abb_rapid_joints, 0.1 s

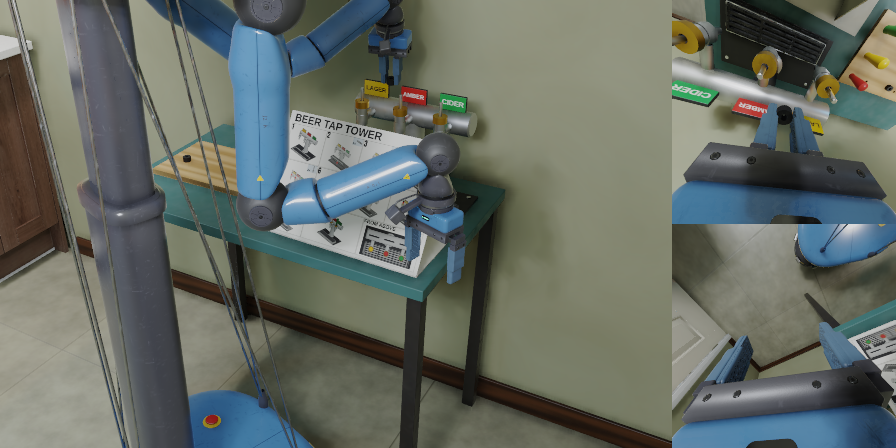R joints 41 -10 125 0 -113 -41, 290 -400 187, 1 -1 -100, 0 100 -1, 94. L joints -15 39 81 -9 -112 40, 652 97 331, 18 11 -98, -48 88 1, 22. Torso joints 771. Base. Camera -616 -1202 969, 55 66 -50, 76 -64 -1
T_ROB_R: MoveAbsJ [41.4,-10.4,124.9,0.0,-113.5,-41.4], vmax, fine, tool0;
T_ROB_R: g_MoveTo 94.0;
T_ROB_L: MoveAbsJ [-15.0,39.5,81.3,-9.4,-112.2,39.6], vmax, fine, tool0;
T_ROB_L: g_MoveTo 21.6;
Set_torso [770.9];
Set_base [0.0,0.0,0.0];

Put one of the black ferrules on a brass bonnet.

T_ROB_L: MoveAbsJ [-18.9,46.0,70.2,-5.4,-111.0,42.1], vmax, fine, tool0;
T_ROB_L: g_MoveTo 0.4;
Set_base [0.0,-0.2,0.0];
